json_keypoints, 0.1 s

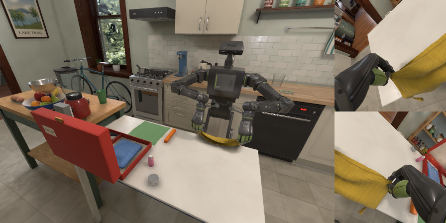R 557 -83 880, -9 1 -100, 100 0 -9, 0, tips 16 50 120, 23 59 126, 5 37 120, -13 47 121, -28 49 109. L 561 176 879, -9 0 -100, -100 1 9, 0, tips 11 -57 116, 22 -54 124, 2 -62 126, -13 -53 122, -28 -55 109. Base. Camera 1452 71 1469, -81 -37 -45, -41 91 1
{"right": {"points": [568.1, -84.1, 999.6, 547.3, -83.1, 881.0, 567.2, -83.0, 879.2], "thumb": [15.8, 50.0, 120.0], "index": [22.8, 59.2, 126.2], "middle": [5.0, 37.4, 119.8], "ring": [-12.9, 47.0, 121.5], "little": [-28.1, 49.0, 109.1]}, "left": {"points": [571.2, 176.7, 998.4, 550.7, 176.5, 879.7, 570.6, 176.3, 878.0], "thumb": [11.4, -57.2, 116.4], "index": [21.9, -54.0, 124.4], "middle": [2.4, -62.4, 126.1], "ring": [-12.5, -52.8, 121.8], "little": [-27.9, -54.6, 109.1]}, "base": [0.0, 0.0, 0.000]}

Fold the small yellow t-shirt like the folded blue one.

{"right": {"points": [566.1, -84.4, 1001.4, 545.9, -83.3, 882.7, 565.8, -83.3, 881.0], "thumb": [21.0, 78.0, 100.4], "index": [19.1, 31.6, 113.1], "middle": [5.1, 35.6, 118.7], "little": [-28.0, 49.0, 109.1]}, "left": {"points": [569.9, 176.9, 999.4, 550.0, 176.8, 880.7, 569.9, 176.7, 879.0], "thumb": [20.4, -78.8, 101.5], "index": [19.6, -33.6, 114.1], "middle": [4.7, -47.2, 119.7], "ring": [-12.5, -52.7, 121.8], "little": [-27.8, -54.6, 109.1]}, "base": [0.2, 0.0, 0.000]}
